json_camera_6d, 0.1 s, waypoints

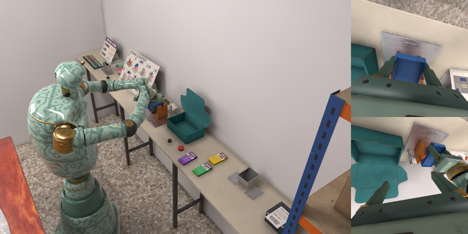R -99 -104 1979, 32 20 93, -89 -27 36, 110. L -182 -73 2194, 21 72 67, -55 -48 69, 69. Base. Camera 1344, 0 -81 -59
{"right": {"position": [-0.099, -0.104, 1.979], "rotation": [-0.318, 0.944, -0.090, -0.893, -0.266, 0.363], "gripper": 0.110}, "left": {"position": [-0.182, -0.073, 2.194], "rotation": [-0.811, 0.507, -0.291, -0.547, -0.481, 0.685], "gripper": 0.069}, "base": [0.000, 0.000, 0.000]}

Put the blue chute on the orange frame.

{"right": {"position": [-0.100, -0.104, 1.980], "rotation": [-0.322, 0.943, -0.086, -0.892, -0.272, 0.361], "gripper": 0.110}, "left": {"position": [-0.182, -0.030, 2.225], "rotation": [-0.800, 0.524, -0.292, -0.559, -0.476, 0.679], "gripper": 0.058}, "base": [0.000, 0.000, 0.000]}
